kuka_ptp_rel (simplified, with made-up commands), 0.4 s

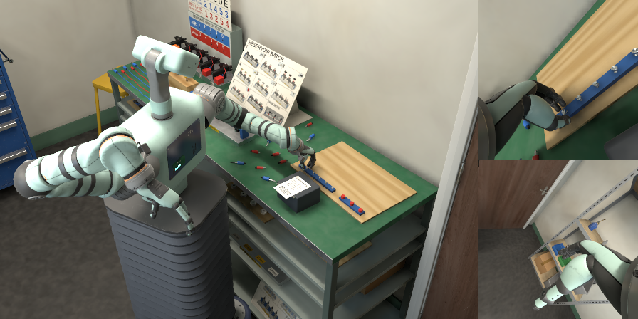R joints 44 126 -10 98 150 -95 42, 355 -433 504, 0 0 -100, 100 0 0, 81, tips 13 -10 103, 18 89 104, 3 90 105. L joints -5 48 -4 125 56 -128 131, 332 438 32, 0 0 -100, -39 -92 0, 17, tips 13 -24 105, 20 -54 105, 5 -54 105. Torso joints 310. Base. Camera 901 -1059 1284, -40 69 -60, 88 48 -4

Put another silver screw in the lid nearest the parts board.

L: GRIP(4.2)
L: SET_thumb({thumb_x 0.0, thumb_y -7.9, thumb_z 0.0})
L: SET_index({index_x 0.0, index_y 6.0, index_z 0.1})
L: SET_middle({middle_x 0.0, middle_y 6.5, middle_z 0.1})
